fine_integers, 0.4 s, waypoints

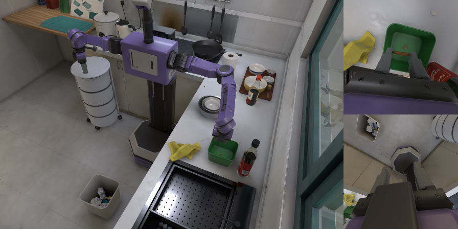R 331 -310 1077, 0 0 -100, -71 -71 0, 60. L 396 616 934, -30 -3 -95, -7 100 -1, 41. Base. Camera 1227 692 1899, -65 -29 -70, -42 91 2
33053,-30951,107657,-29030,11990,-43,5958,39580,61579,93400,955,-28305,350,4111,0,0,0

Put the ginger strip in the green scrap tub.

33109,-30933,107692,-29045,11996,-43,5958,38531,63848,85400,388,-28079,76,3817,8,0,-1
